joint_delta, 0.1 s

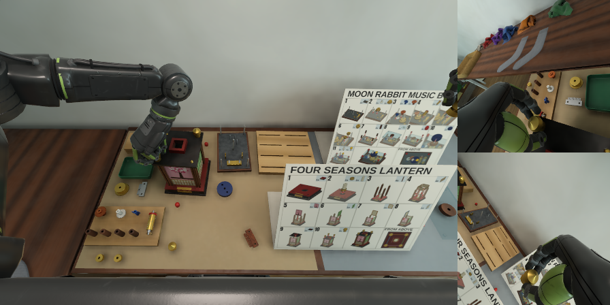R joints 96 95 -60 115 106 -85 1, 352 -395 456, 0 0 -100, 92 40 0, 18, tips 15 28 124, 23 61 125, 6 61 126, -10 43 56, -22 42 51. L joints 97 29 -112 95 104 -107 -167, 412 208 217, 0 0 -100, 64 -77 0, 27, tips 15 -26 125, 24 -68 125, 5 -68 125, -10 -43 56, -22 -42 51. Torso joints 472. Base. Head 0 55. Camera 95 -1 680, 57 0 -82, 0 -100 0

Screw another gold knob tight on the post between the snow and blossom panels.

R500500500500500500500485t501512497i499494498m499493497r500500500l501499501 L492505509478527503546510t500506499i500496500m500495500r500502506l501502505 E499499
